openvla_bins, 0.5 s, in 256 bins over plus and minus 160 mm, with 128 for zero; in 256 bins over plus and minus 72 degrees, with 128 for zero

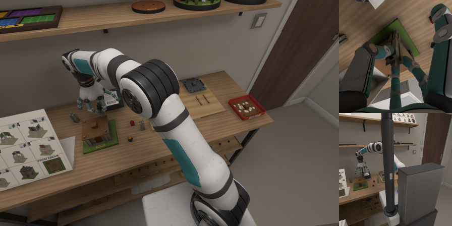R -341 -27 755, 0 65 76, 35 72 -61, 22, tips 0 -19 146, 89 -29 145, 12 15 147, -11 16 146, -89 -29 145. Base. Head -18 49. Camera 716, 0 -65 -76

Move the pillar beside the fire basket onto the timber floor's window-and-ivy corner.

128 131 131 127 128 128 12 128 128 128 128 128 128 128 128 128 128 128 128 128 128 128 128 128 128 128 128
